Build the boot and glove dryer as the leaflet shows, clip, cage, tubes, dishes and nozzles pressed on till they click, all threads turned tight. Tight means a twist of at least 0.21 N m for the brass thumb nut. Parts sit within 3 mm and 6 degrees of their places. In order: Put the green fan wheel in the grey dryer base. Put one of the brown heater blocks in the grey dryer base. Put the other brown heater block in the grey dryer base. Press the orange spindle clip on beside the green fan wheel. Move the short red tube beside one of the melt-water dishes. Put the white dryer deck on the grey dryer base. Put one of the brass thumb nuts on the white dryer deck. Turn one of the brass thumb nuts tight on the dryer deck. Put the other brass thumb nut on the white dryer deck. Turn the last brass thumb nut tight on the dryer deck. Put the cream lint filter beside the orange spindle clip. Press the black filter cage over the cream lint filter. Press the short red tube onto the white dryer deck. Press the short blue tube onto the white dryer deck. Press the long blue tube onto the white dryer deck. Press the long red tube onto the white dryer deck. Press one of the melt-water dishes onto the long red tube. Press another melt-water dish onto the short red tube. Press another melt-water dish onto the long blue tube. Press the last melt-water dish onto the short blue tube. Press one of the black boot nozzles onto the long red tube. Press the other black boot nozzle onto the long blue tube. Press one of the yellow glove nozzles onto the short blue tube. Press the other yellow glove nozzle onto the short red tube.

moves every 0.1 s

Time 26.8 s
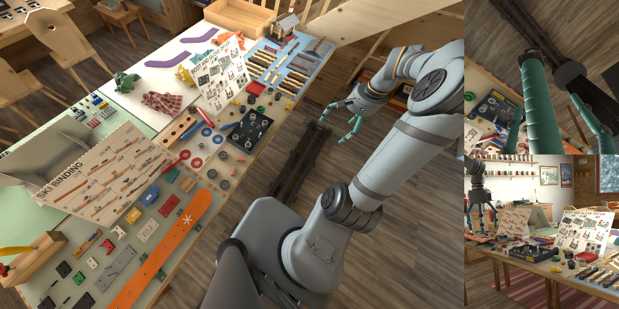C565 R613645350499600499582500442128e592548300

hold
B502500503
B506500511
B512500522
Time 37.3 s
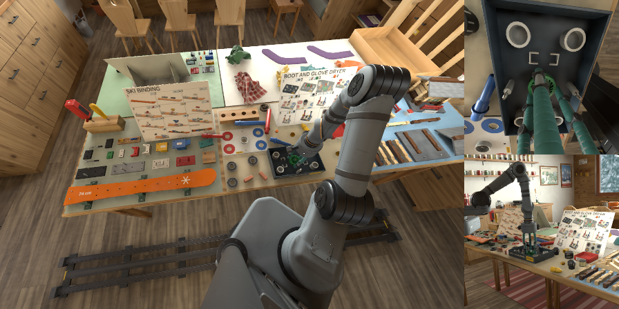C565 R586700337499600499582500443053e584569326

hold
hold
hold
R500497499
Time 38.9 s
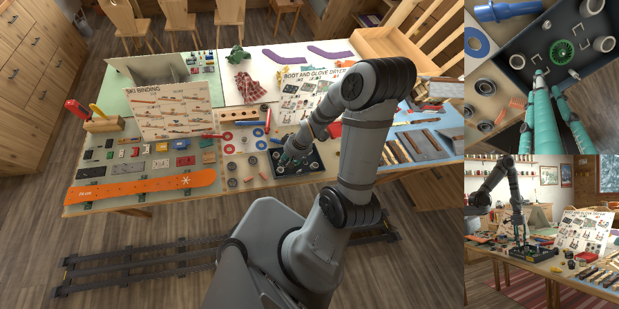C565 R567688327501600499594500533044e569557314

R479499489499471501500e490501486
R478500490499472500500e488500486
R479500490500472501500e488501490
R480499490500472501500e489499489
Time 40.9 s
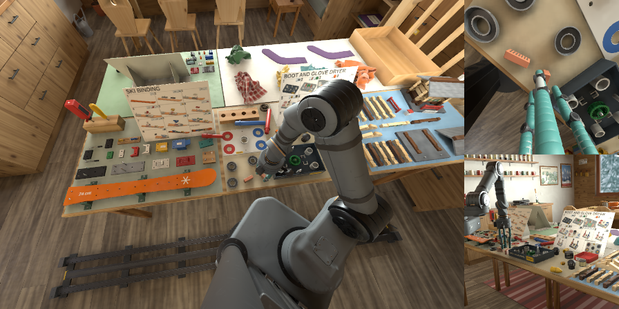C565 R541696314500600499482501598044e548564305

R501517501
R500513500
R500506500
R500501500500500500500
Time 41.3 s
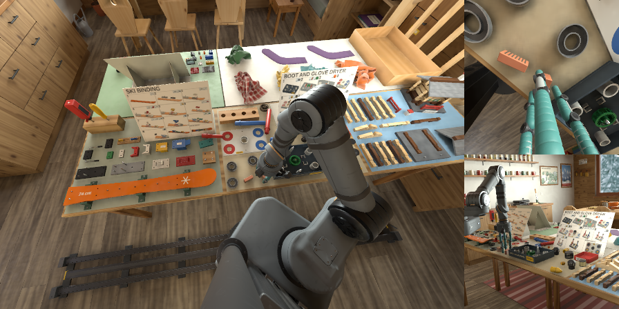C565 R541702314500600500482500598044e546569308

Re511504486
R500500500500500500466
hold
hold
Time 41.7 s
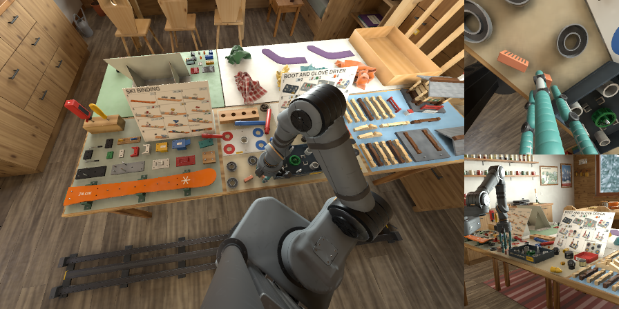C565 R541702314500600500482500598037e546569308

Re511504486
Re511504486
Re511504486
Re511504486
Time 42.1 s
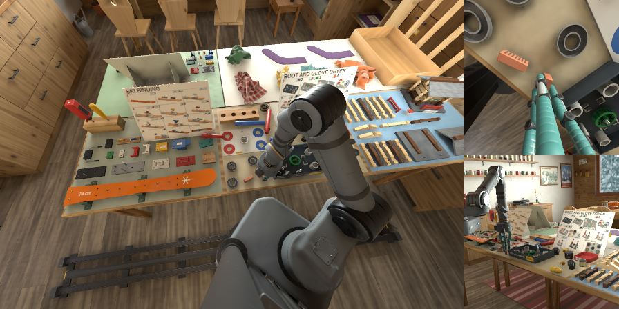C565 R541702314500600500482500598025e546569308

Re511504486
R500498500
R500487500
R501475500
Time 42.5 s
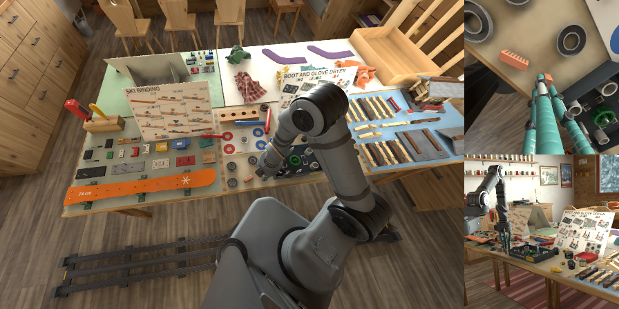C565 R541699314500600500482500598024e547567307

R505464501500501499500
R512460504500503499500e534473468
R527472511499508498500e538485478
R542488516499512499500e535495499
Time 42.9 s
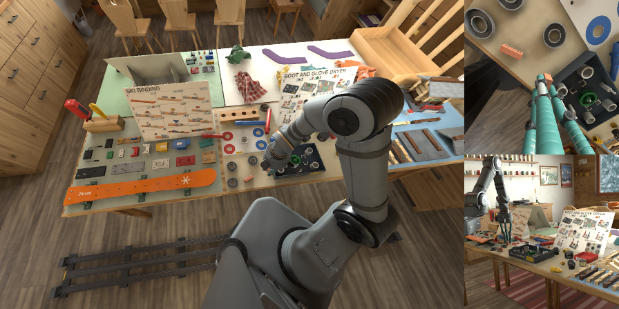C565 R547685317502600500487501599024e558556298

R549499522500513498500e533503508
R550503522500513497500
R551503520500514497500
R552503520501515497500
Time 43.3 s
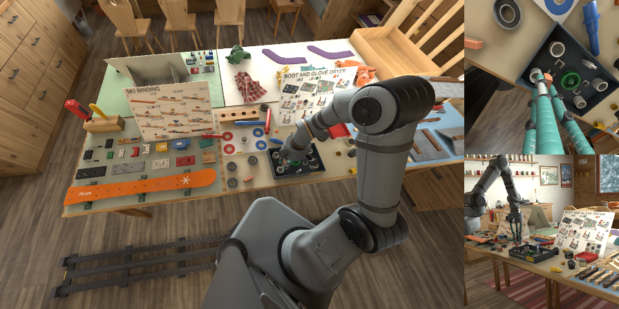C565 R568685326503600498508502600024e573558302

R552503522501514496500
R551504522501514496500
R549507521501514497500
R545511518501512497500
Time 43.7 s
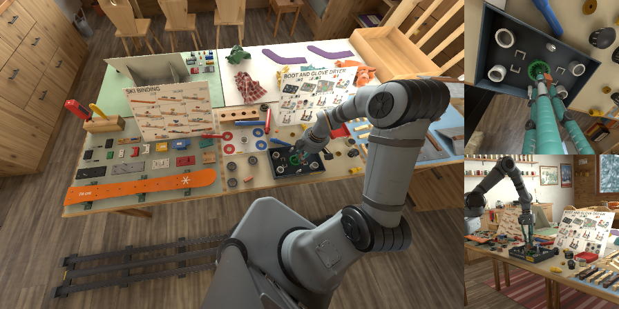C565 R590687335506600497529501596024e587562307

R531518513501508497500
R515521507501504498500
R504514503
hold
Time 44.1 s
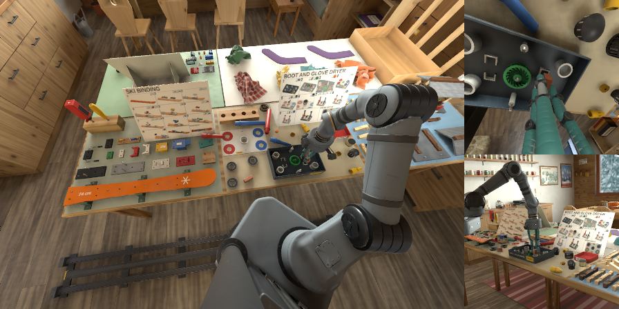C565 R599695339508600497536500593024e591569312

hold
hold
R500504499500501500500
R500508497500502501500
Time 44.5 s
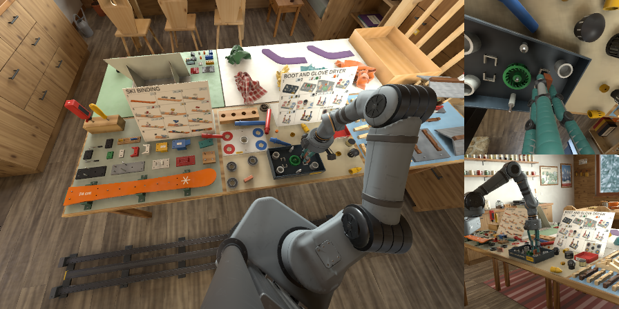C565 R599695339509600497537499593024e591570312

R499506498
R500503499
R500503500
R499503501
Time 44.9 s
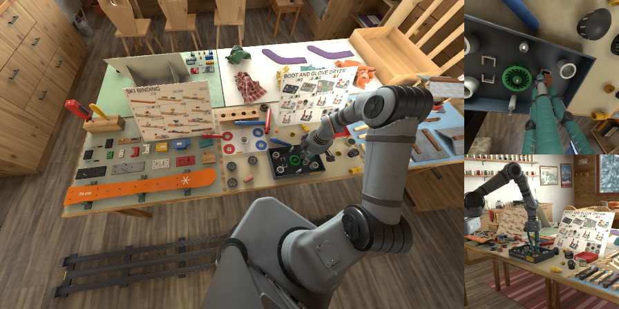C565 R599697338508600498538499592024e592571313

R497503502
R496503503
R497503502500500502500
R499502501500500505500
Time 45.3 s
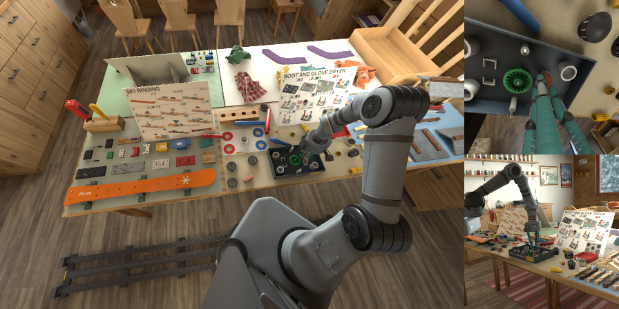C565 R598698339507600498538500592024e592572313

R499500500501500506500
R500500500502500505500
R500501499
R501501499
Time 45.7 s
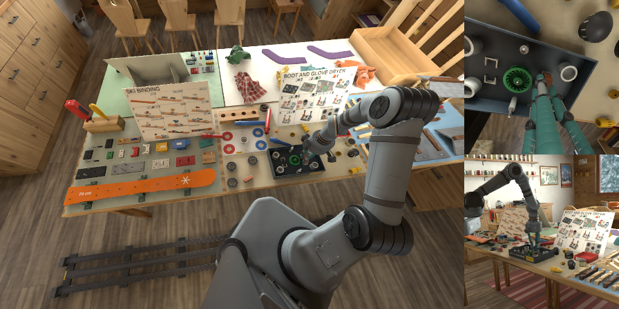C565 R598698339500600500538500593024e595572312

hold
hold
hold
hold
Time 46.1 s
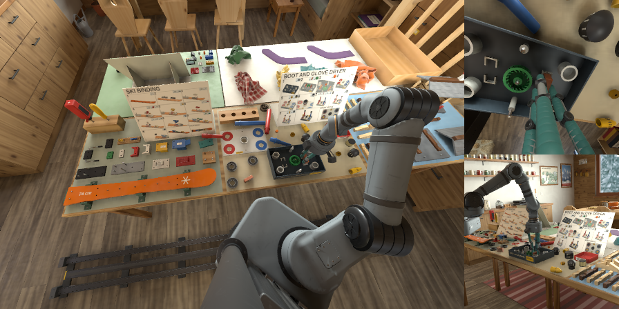C565 R599699339500600499538501593024e596572312

R500503500
R500505500
R500504500
R500502500500500501511
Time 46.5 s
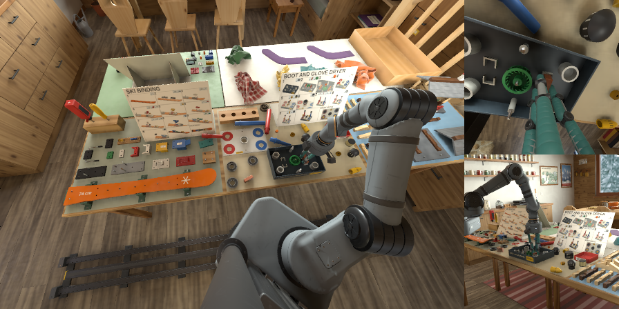C565 R599700339500600500538500593024e596573313

hold
hold
hold
R500497500
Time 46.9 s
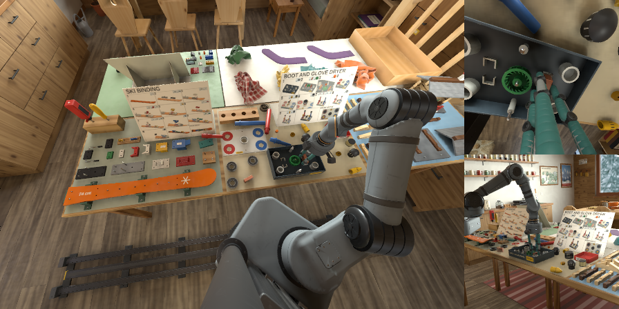C565 R599700339499600499538501593035e596573313

R499487500
R497476499500500499509
R485473494
R471476489
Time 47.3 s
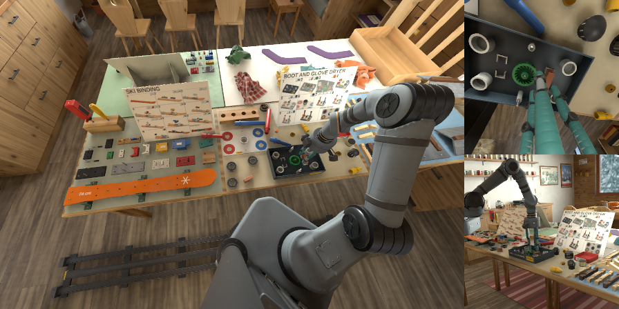C565 R594690337500600500538500593043e593566308

R459487486499501500500
R452498483499501501500
R450504482
R450503482500501501500
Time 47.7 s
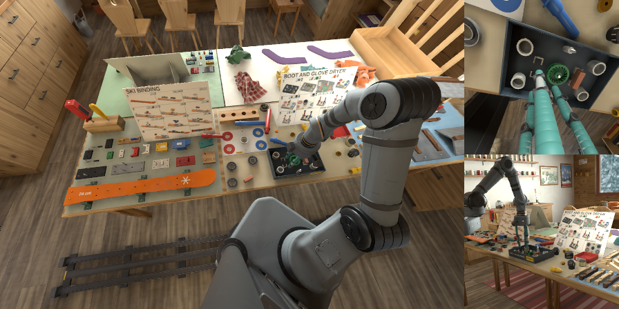C565 R573689329500600500539500592044e580561306

R449503481
R449503481
R449503481499501501500
R449502481e463501492
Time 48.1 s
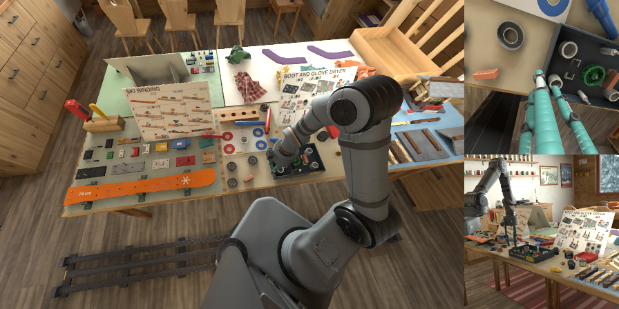C565 R551690321500600500541500591044e563560304

R450502481e463503491
R450502482499501501500e464503491
R450503482e463503490
R453503483e466504489
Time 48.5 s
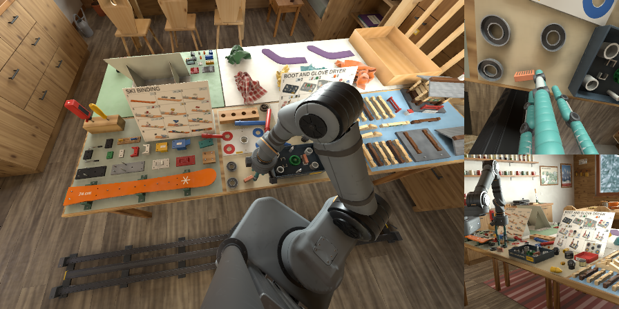C565 R530691312500600499541501591044e545561300

R464502487500501501500
R476501491
R488500496
hold
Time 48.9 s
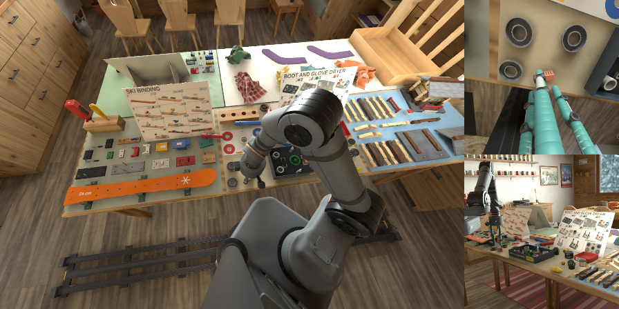C565 R521692309500600500542500591044e537562297

R500500500
hold
R500501500
R503506501500504499500
